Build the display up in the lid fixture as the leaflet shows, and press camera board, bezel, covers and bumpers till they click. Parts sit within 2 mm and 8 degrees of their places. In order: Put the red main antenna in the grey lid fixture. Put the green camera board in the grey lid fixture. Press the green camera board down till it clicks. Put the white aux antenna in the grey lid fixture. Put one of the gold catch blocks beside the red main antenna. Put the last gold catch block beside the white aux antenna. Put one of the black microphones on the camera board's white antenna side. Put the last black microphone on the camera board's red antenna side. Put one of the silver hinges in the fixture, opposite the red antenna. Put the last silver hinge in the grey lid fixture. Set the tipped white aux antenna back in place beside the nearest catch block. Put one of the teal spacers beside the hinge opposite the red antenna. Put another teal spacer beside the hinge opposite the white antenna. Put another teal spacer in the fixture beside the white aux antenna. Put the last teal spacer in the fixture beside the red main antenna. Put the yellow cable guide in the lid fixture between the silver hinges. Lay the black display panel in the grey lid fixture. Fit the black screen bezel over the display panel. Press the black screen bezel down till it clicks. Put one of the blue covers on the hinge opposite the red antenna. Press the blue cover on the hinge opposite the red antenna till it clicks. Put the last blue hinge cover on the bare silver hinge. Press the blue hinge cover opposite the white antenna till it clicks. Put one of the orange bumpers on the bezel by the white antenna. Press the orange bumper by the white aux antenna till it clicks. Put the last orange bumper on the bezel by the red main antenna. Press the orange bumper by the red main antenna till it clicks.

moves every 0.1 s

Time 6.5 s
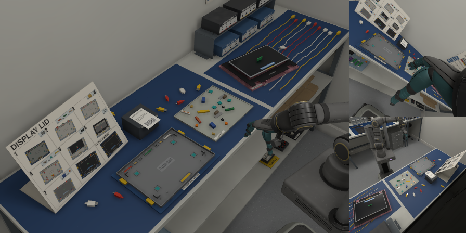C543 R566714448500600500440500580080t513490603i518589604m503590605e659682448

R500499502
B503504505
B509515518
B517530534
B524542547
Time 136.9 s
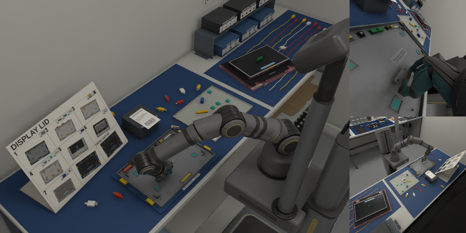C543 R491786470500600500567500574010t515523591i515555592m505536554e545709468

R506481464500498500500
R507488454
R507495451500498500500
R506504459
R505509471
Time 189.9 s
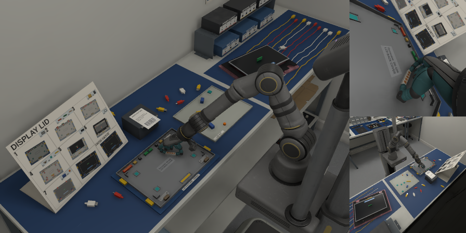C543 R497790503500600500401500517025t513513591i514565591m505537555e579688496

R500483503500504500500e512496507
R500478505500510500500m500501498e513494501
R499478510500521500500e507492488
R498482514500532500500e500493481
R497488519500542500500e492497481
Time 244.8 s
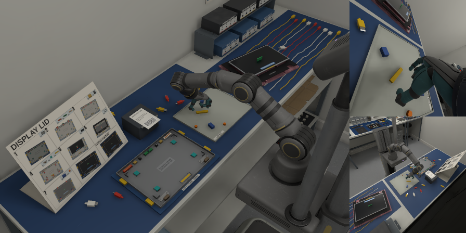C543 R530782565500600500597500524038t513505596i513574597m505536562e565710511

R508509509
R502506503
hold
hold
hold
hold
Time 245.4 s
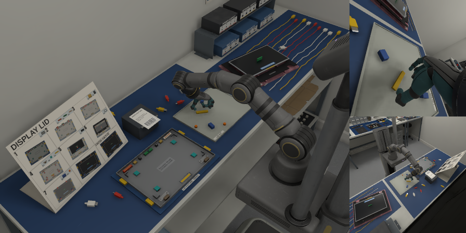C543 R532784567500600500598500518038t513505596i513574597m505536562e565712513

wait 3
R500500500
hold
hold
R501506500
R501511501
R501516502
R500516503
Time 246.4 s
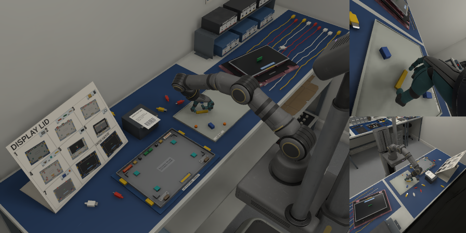C543 R532788567500600500598500519038t513505596i513574597m505536562e564714514

R500512502
hold
hold
R500501500500500500500t500503497i500497497
Rt500505495i500495495
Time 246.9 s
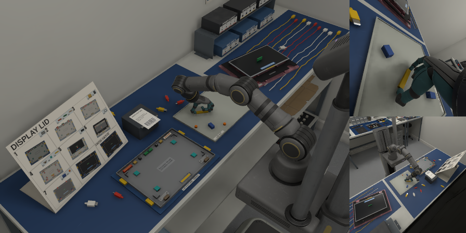C543 R532791568500600500598500518036t513506594i513573595m505536562e564715514

hold
Rt499501501i500499501
Rt500502503i501495503m500500499
Rt499505503i501492502m500500497
Rt500507501i501492500
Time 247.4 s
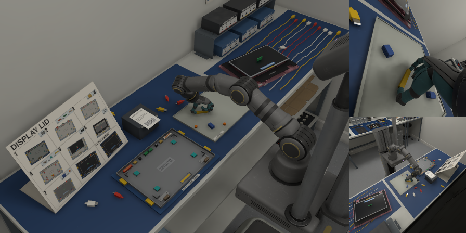C543 R532791568500600500598500518034t513507595i513571595m505536560e564715514

Rm500500497
Rm500500497
hold
Rt501507499m500500497
hold
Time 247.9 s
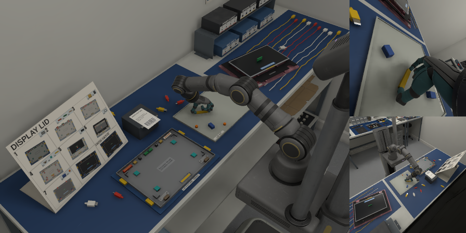C543 R532791568500600500598500518034t513507595i513571595m505536556e564715514

hold
R500495501m500500498
R500491499
R499483494500499500500
R497478484500497500500m500501499
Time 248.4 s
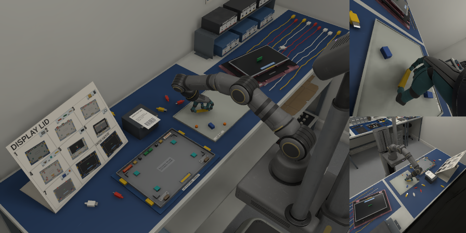C543 R532787567500600500598500519034t513507594i513571595m505536554e564714514

R493477467500493500500
R489479451500490500500e508466475
R486486436500487500500
R484493428499486500500
R483497423499485499500
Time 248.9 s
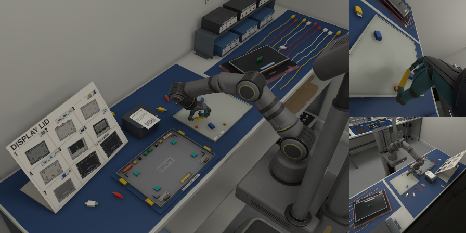C543 R527781544500600500594500534034t513507594i513571595m505537553e567701503

R483499422499484499500
R483500422500484499500
R483500422500484500500
R482500422500485500500
R482500422499485500500e495497475
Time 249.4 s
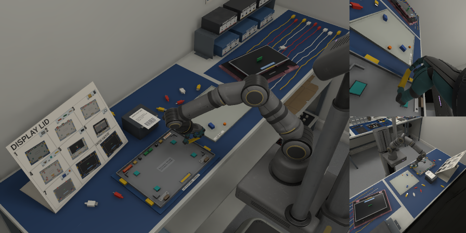C543 R520781514500600501585500553034t513507594i513571595m505537553e567695490

R483499422499485500500e493501476
R483499423499485500500e491504476
R484500426499485500500e489507475
R485501432500486500500e488510476
R488506446500489500500
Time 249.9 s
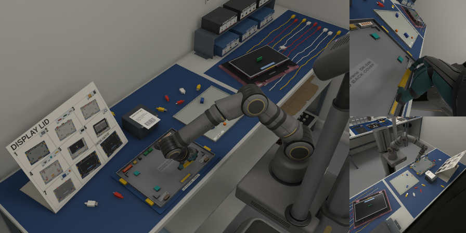C543 R513781480500600501570499571034t513507594i513571595m505537553e563697479

R492509461500492500500
R495511479
R498510491499498500500
R499506498
hold
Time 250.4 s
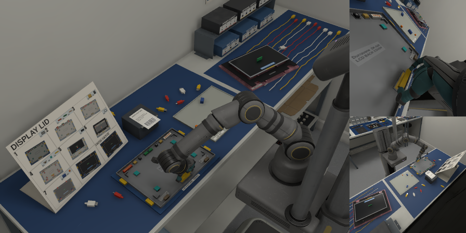C543 R511785472500600500566500575034t513507594i513571595m505537553e560700475

hold
R501500501
hold
hold
hold
hold
R500499502
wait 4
R501503501
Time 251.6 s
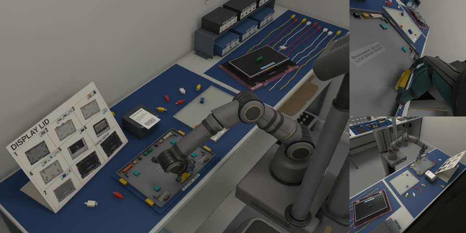C543 R511785472500600500566500575034t513507594i513571595m505537553e560701475

R501506501500499500500
R501508501
R501508501
hold
R501503501
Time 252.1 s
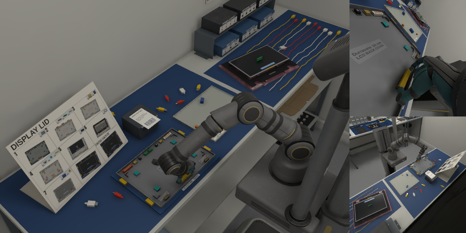C543 R512788472500600500566499575034t513507594i513571595m505537553e559701475

hold
hold
hold
R500501500500499500500
Rt501505500i501495499
Rt500502500i500498500
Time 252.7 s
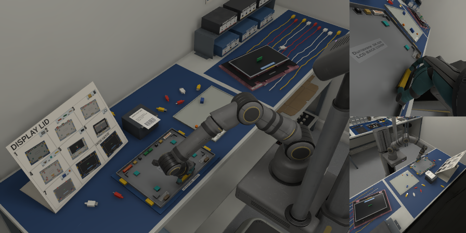C543 R512788472500600500565499576034t513508594i513571595m505537553e559702475

R501499501t500499501i500500501
R501498501t500498502i500501502
R501497501t500498503i500502503
Rt500498504i500502504
Rt500498504i500502504
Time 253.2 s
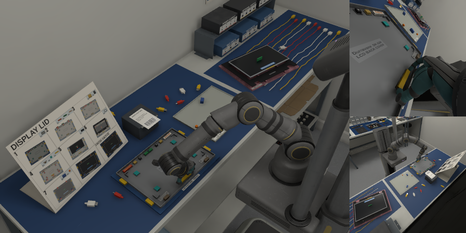C543 R512788472500600500565499576038t513505597i513574598m505537553e559701475

Rt500497502i500502502m500499503
Rt499498501i500502501m500500505
Rm500500505
Rt499498500m500500503
hold
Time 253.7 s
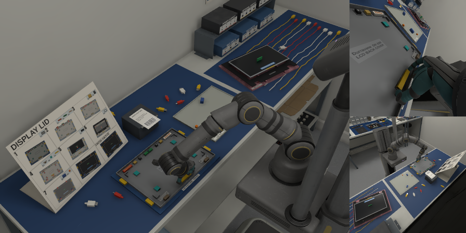C543 R512788472500600500565500576042t512502599i512577601m505537558e559701475

hold
R500496501
R500489501t500499501
R500482501t501499501m500500501
R501478501t501500500m500500502
R501481501m500500503
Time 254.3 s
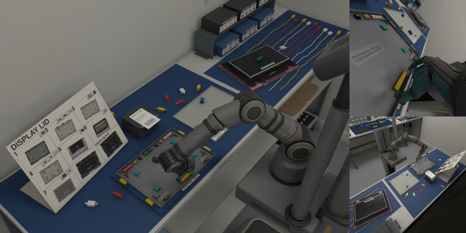C543 R512783472500600500565500576043t513501600i512577601m505537559e561699475

hold
R500494501m500500502
R500498501
hold
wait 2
Rt500498501i501502501m500500503
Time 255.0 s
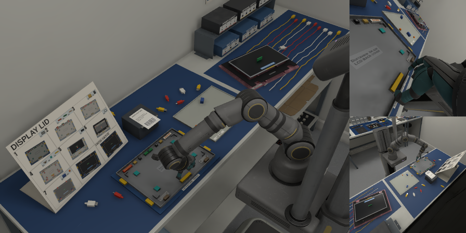C543 R512780472500600500565499576042t513501600i512577601m505537562e562698475

Rt500495503i502506503m499503518
Rt500491504i504508504m498522537
Rt500490503i504507503m499544539
Rt501494501i503506500m499546525
Rt500497500m500535508
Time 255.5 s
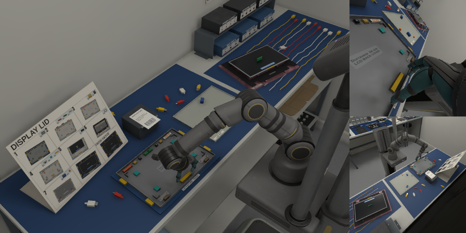C543 R512780472500600500565499576076t513490604i517588605m503572605e562698475

Rm500518500
hold
Rt500501500i501501499m500501499
R500496501m500499500
R501491502t500506501i501499500m500498500
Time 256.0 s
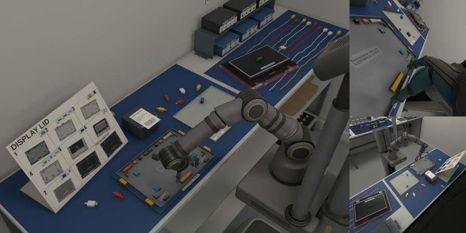C543 R512780472500600500565499576080t513491604i518585606m504588605e562698475

R503484507500499500500t500511501i500495500m500493500
R507479514500497500500t500515501i500492499m500488500
R514478528500493500500t500513500m500488500
R521480542500489500500t499511500i500497498m500488500
R528486556501486500500t499512500i500495499m500488500
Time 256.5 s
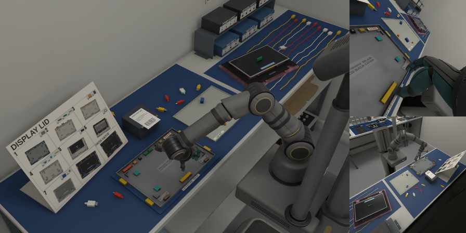C543 R515773480500600500560500580055t513507605i518575605m504575605e569692477

R532493565501485499500t500513500i500489500m500488500
R534497569501484499500t500512500i500488500m500488500
R535499571501483499500t500510500i500488500m500488500
R535499571501483499500t500503500i500488500m500492500
R536499571501483499500t500503500i500495500m500495500
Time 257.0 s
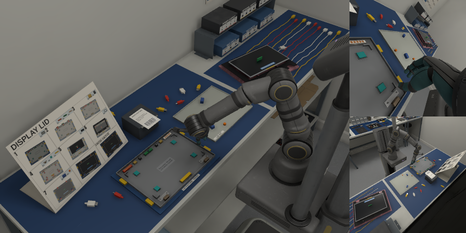C543 R528771507501600501540498592023t512522605i518560606m504557605e586682482

R535500571501483500500t500503500i500494500m500497500
R535500570501483500500t500504499i500498499m500498499
R535500570501483500500t500501500i500497500m500498500
R535499570502483500500t500501500
R536499571502483500500
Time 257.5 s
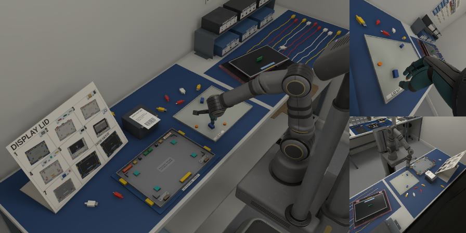C543 R542771537500600503516497599016t513525605i518554605m504554605e598679483

R536500570502483500500
R535500571501483500500
R535500570501483500500
R534499571501483500500
R535499571502483500500
